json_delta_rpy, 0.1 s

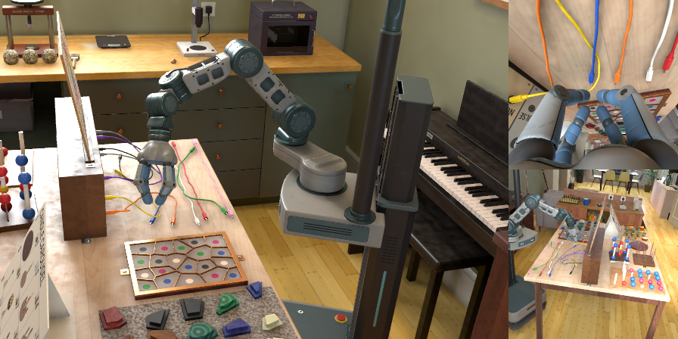R 507 274 73, -7 50 -86, -79 50 36, 23, tips 0 -21 158, 21 0 158, 0 21 157, -21 0 158. Base. Camera 37 1670 925, 12 -88 -45, -98 -17 7

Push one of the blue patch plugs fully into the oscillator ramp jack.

{"arm": {"position": {"x": 3.3, "y": -5.6, "z": -5.0}, "rotation": {"roll": -0.1, "pitch": -0.5, "yaw": -1.0}}}
